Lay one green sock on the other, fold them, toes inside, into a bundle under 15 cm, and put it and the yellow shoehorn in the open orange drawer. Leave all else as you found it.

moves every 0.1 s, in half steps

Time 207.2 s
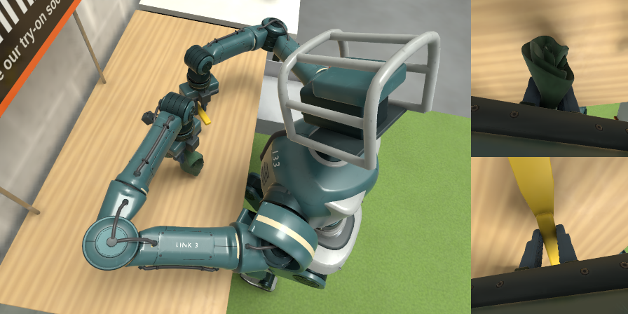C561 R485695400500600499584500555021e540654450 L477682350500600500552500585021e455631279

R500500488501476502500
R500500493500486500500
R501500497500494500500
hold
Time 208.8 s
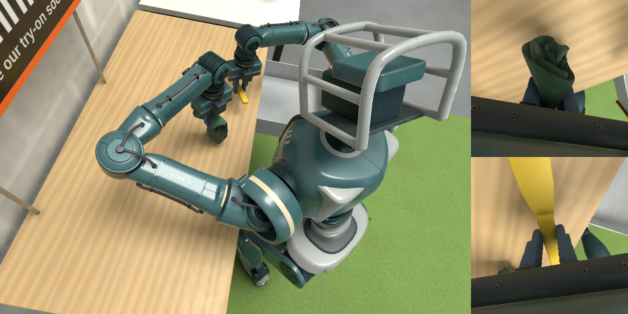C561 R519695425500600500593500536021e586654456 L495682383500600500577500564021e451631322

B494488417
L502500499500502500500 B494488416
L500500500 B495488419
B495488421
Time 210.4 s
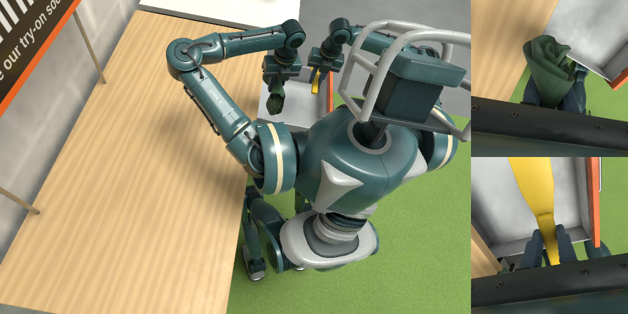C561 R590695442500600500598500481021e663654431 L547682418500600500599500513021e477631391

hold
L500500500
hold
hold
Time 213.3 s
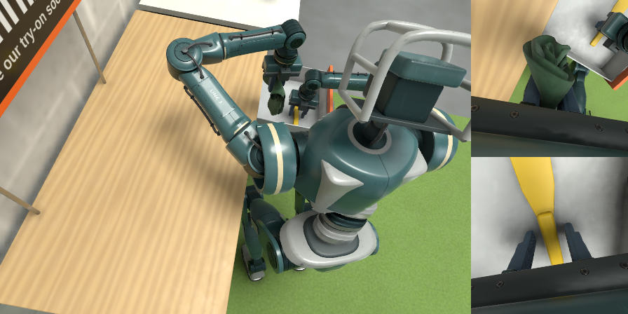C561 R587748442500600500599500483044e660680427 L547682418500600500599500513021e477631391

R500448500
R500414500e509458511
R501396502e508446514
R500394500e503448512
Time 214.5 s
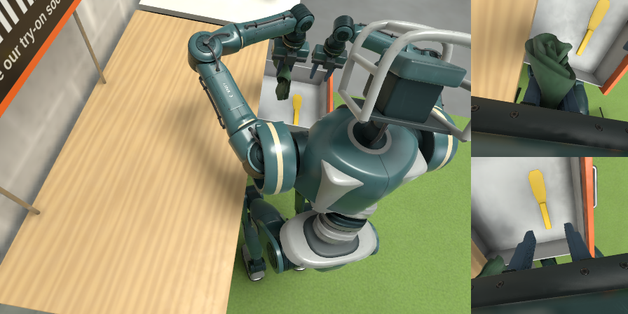C561 R597697450500600500599500483044e668656429 L556683438500600499600500492021e491634402

R567500558 L526570559503518501500
R555502546 L516594535502512499500e521544520
R531502526 L505606513e507546512
L502608503e500550507
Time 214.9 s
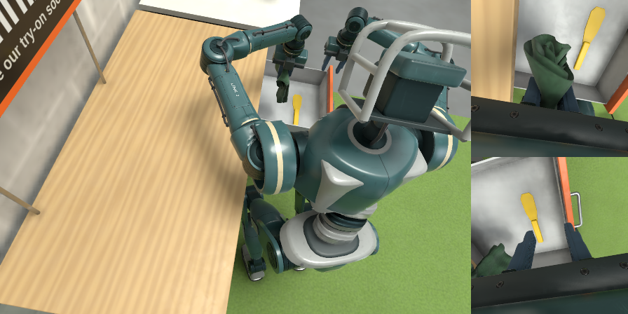C561 R608697460499600500599500483044e674656426 L560701447500600500599500484021e497642406

L502608499e501552506
R500500500 L503606498
L512600497
L525590495
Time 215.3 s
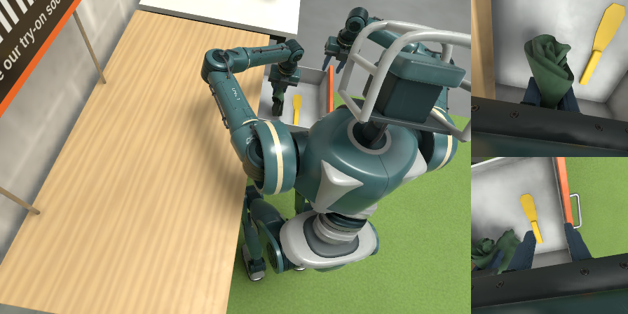C561 R608697460500600500599500483044e674656426 L561723447500600500599500484021e499654408

L534580494
L540574493
L540562493e541528510
L538552494e540526509
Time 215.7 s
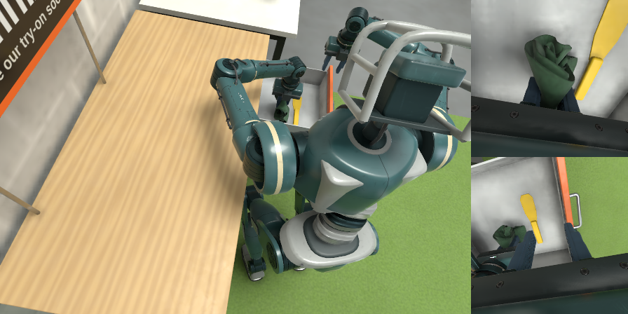C561 R608697460500600500599500483044e674656426 L568739445500600500599500484021e506662410

L534540494e534526506
L525532495500500500510e522522501
L511516498e513508502
L496506500500502500520
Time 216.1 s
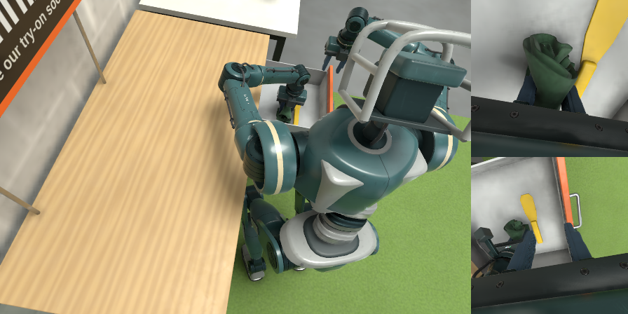C561 R608697460500600500599500483044e674656426 L574745445500600500599500484031e511666411

L488500503
L485498502500500500517
L483498503
L483494503500500500516
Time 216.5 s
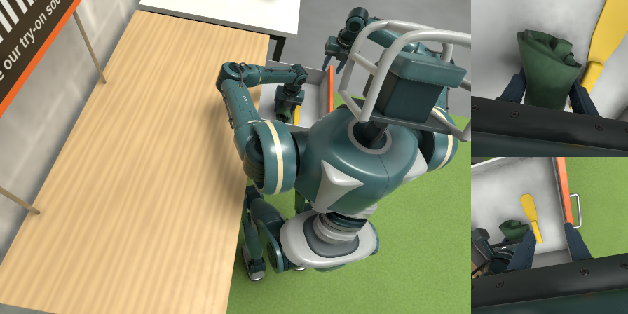C561 R608697460500600500599500483044e674656426 L571745445500600500599500484057e509666410

L485482502
L489462502500500500507
L494434501
L498410501500500500504
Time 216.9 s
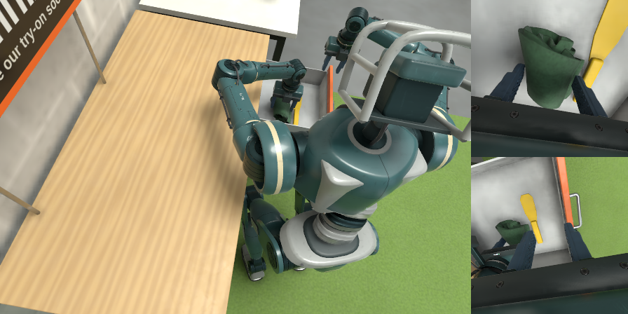C561 R608697460500600500599500483044e674656426 L568737445500600500599500483073e506662410

L500398500e489440502
L498394501500500500505
L500396500
L500396496
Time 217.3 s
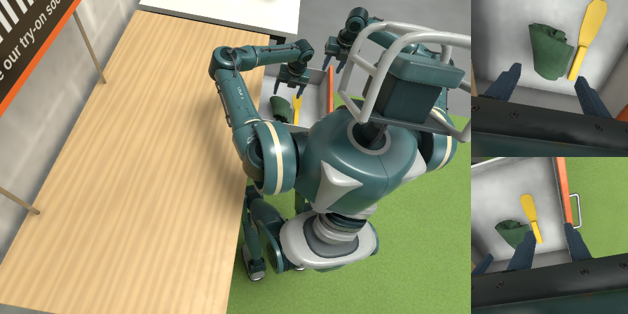C561 R608697460500600500599500483044e674656426 L568716445500600501599500483082e503650410

L498402480
L493410465e480446486
L492432451e477456486
L491454450498500501503
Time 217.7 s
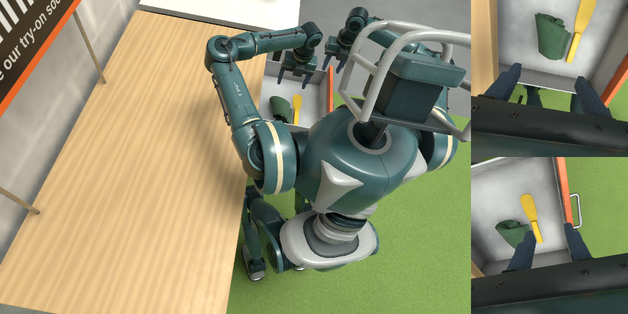C561 R608697460500600500599500483044e674656426 L567697439500600501599500483082e499640407

L493480465498500501500
hold
hold
L501500502
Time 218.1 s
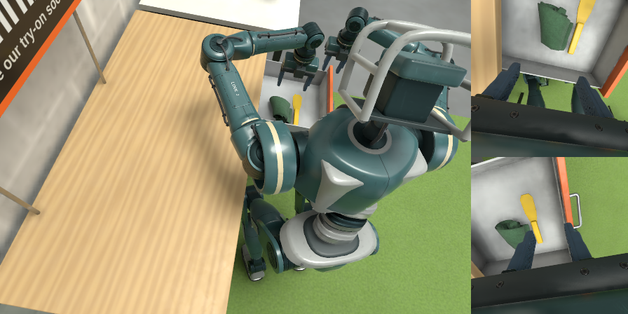C561 R608697460500600500599500483044e674656426 L566695434500600500599500483085e497638406

hold
hold
L502532508502506503503
L502566515503514505504
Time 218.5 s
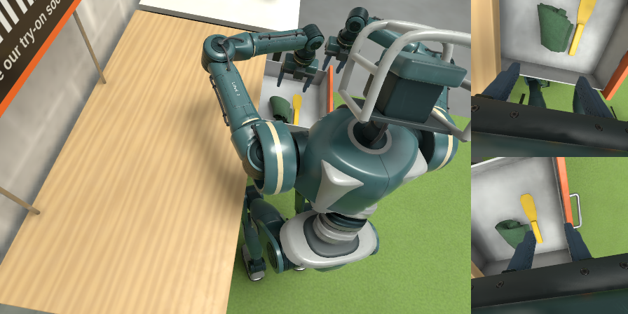C561 R608697460500600500599500483044e674656426 L567699435498600501598502480089e498639406

L503592521502520508500
L502598522502522508500
L504602519501518506500e527548514
L501600513502512503500e522542510
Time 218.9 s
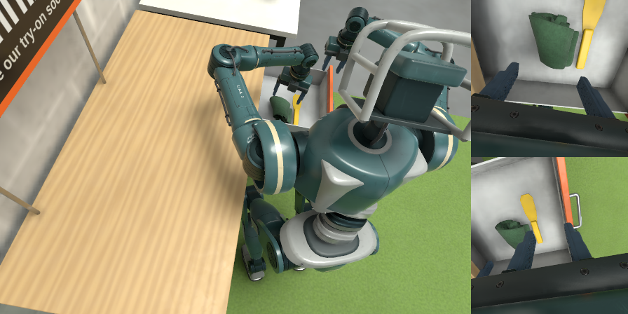C561 R608697460500600500599500483044e674656426 L567719440493600502594507467089e503649409

L500598507502508503500
L499592503
L500580500
L498566501
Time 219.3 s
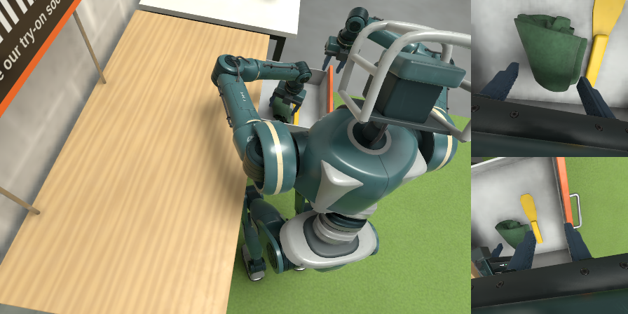C561 R608697460500600500599500483044e674656426 L567738440492600503593508465089e506659410

L498538501
L500512500
hold
hold
L500502500
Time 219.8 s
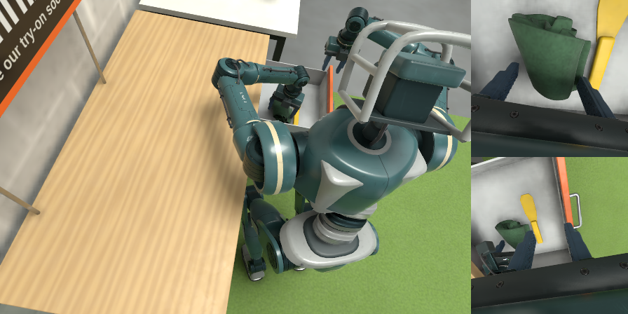C561 R608697460500600500599500483044e674656426 L567741440492600503593508465089e506662410

L500510500
L498518501
L498522501
L498520501
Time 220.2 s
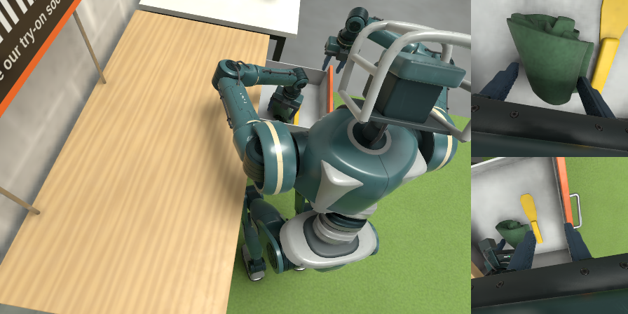C561 R608697460500600500599500483044e674656426 L567744441492600503593508465089e507664410

L500514500
L500506500499500498491
L498502501
L494502501500500500485
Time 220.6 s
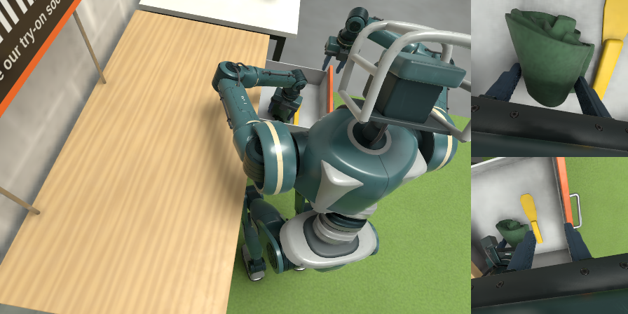C561 R608697460500600500599500483044e674656426 L566746441493600502593507465080e507665410

L494502501
L494502501500500500490
L493502504500500500490
L492502502500500500490
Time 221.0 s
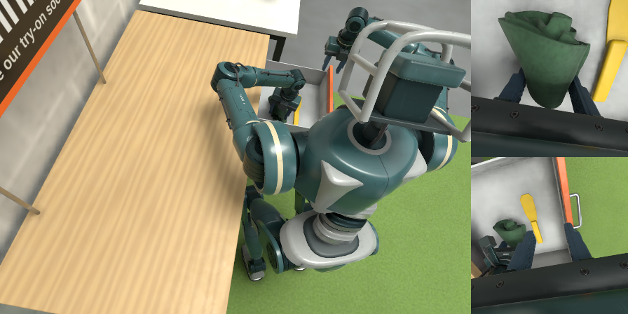C561 R608697460500600500599500483044e674656426 L565746441493600503593507465059e506665410

L492502502501500502490
L494502501501500502494
L497502502
L498504501
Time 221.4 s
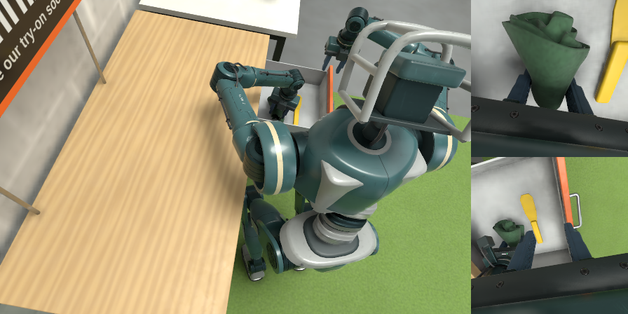C561 R608697460500600500599500483044e674656426 L564746441493600503593508465046e505665409

hold
hold
hold
L502492499500500500507
L505484497500500500521
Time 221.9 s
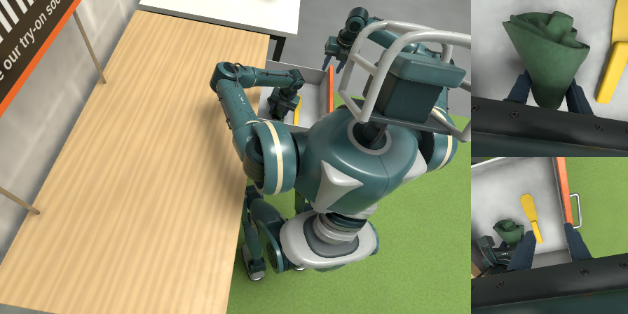C561 R608697460500600500599500483044e674656426 L564746441493600503593508465046e505665409

L510482497
L514484496500498500524
L516480495
L514470496500500500514
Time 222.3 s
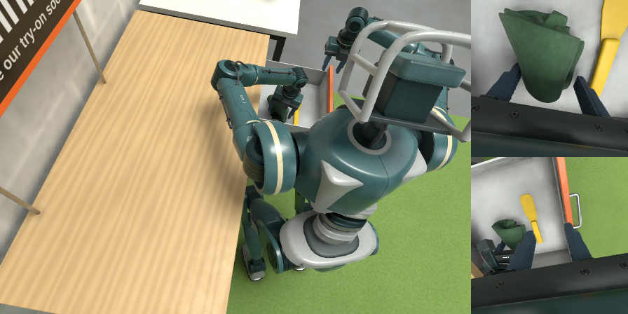C561 R608697460500600500599500483044e674656426 L567742440493600503594508466080e506663410

L508440498
L503412501499500498500
L498394501498500497500e480444498
L496394500497500495500e480440493
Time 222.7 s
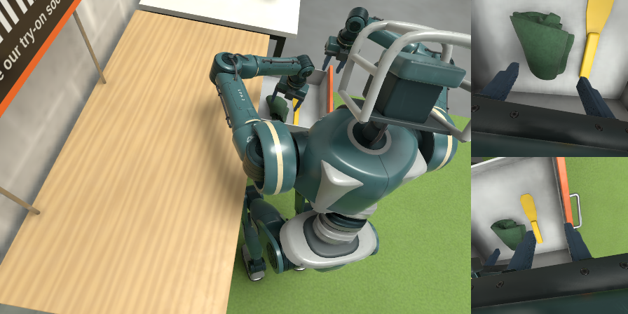C561 R608697460500600500599500483044e674656426 L568726440494600503594506466088e504655410

L497392499496500493500
L497396495496500493503
L492398479496500493500
L486406464
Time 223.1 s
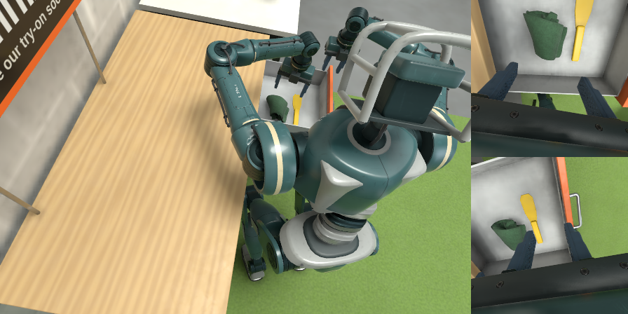C561 R608697460500600500599500483044e674656426 L567703438499600500594501465091e499645407

L482424455499500498500
L482444455e473468481
L487470470e483476487
L496490489
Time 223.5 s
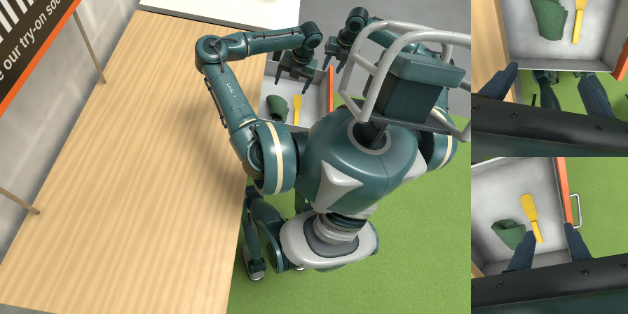C561 R608697460500600500599500483044e674656426 L563691430500600500594500465091e493638404

hold
hold
hold
hold
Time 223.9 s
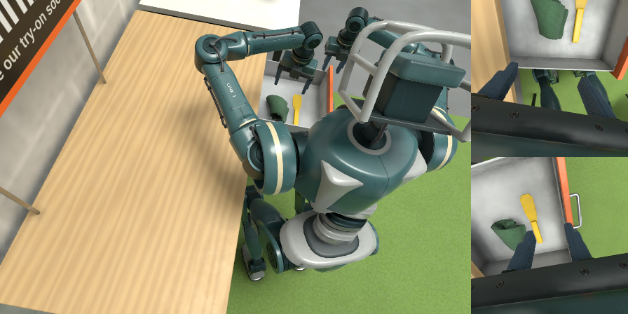C561 R608697460500600500599500483044e674656426 L563691430500600500594500465091e493638404

hold
hold
hold
hold
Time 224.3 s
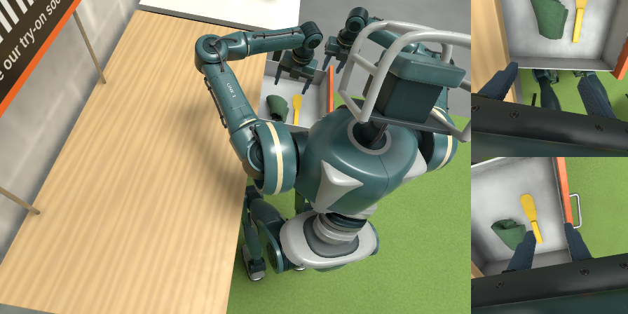C561 R608697460500600500599500483044e674656426 L563691430500600500594500465091e493638404

done
